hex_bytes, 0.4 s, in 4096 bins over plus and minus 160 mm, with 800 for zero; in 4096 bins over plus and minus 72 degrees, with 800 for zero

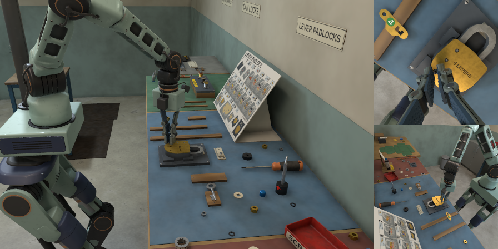R -53 530 1007, 1 100 0, 89 -1 -46, 8. Base. Camera 590, 1 43 90, 100 -1 0

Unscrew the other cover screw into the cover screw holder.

7FE8017FA800800783F22800800800
